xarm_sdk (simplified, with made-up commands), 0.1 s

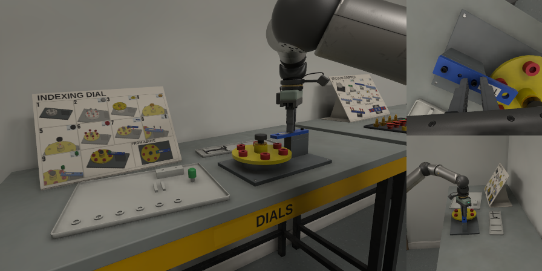R 23 -511 109, 0 0 -100, 85 53 0, 18. Camera 587 10 260, -42 -88 -22, -89 44 -6
arm.set_servo_cartesian([22.6, -510.6, 108.5, -180.0, 0.2, 121.9])
arm.set_gripper_position(137)

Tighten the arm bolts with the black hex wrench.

arm.set_servo_cartesian([24.7, -514.7, 118.7, -179.9, 1.0, 123.2])
